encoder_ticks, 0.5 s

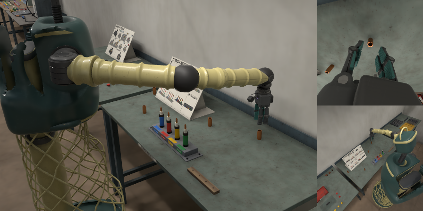R joints 87 25 77 52 97 77 -147, 991 -234 120, 0 0 -100, -11 -99 0, 46. Torso joints 793. Base. Camera 252 -1682 957, 13 89 -43, 98 -17 -5
3038,2332,2919,2636,3151,2924,373,46,793,0,0,2048

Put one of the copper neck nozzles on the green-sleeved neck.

3032,2330,2918,2633,3150,2918,373,46,793,0,0,2048
